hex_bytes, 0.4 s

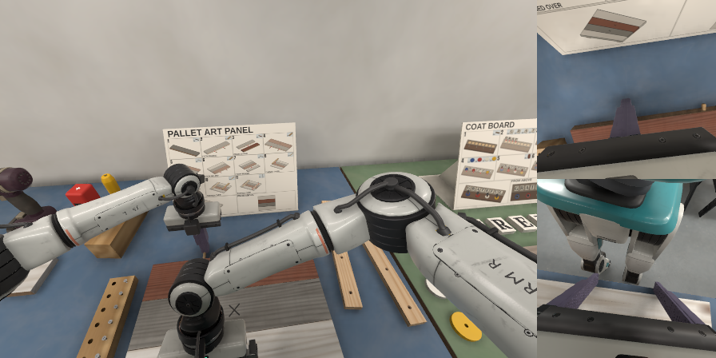R -93 557 27, 6 89 -44, -99 0 -13, 128. L -187 562 354, 0 100 0, 99 0 12, 0. Base. Head 0 40. Camera 575, 0 64 77, 100 0 0

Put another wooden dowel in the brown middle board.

7BE8017EE7EF7E582900779380680C8047D7800FFF800800800800800
